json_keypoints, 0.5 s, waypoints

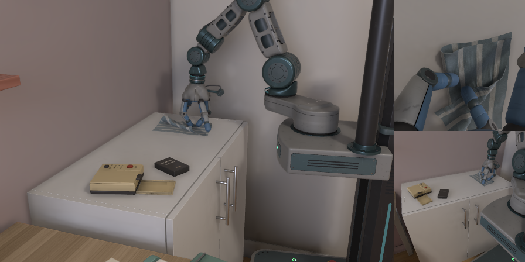R 492 -181 19, 5 4 -100, 84 55 6, 12, tips 0 -15 157, 124 0 138, 0 16 157, -124 0 138. Camera 196 1298 506, 18 -93 -33, -98 -19 -1
{"arm": {"points": [485.3, -185.3, 138.3, 478.2, -189.7, 17.5, 505.1, -172.1, 19.6], "thumb": [0.0, -14.7, 156.9], "index": [124.2, 0.0, 137.8], "middle": [0.0, 16.5, 157.5], "ring": [-124.3, 0.0, 137.9]}}

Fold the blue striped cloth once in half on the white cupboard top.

{"arm": {"points": [492.2, -180.8, 131.9, 474.9, -192.1, 10.6, 520.3, -162.4, 13.5], "thumb": [0.0, -32.5, 157.7], "index": [123.7, 0.0, 137.4], "middle": [0.0, 29.6, 157.3], "ring": [-124.3, 0.0, 137.7]}}
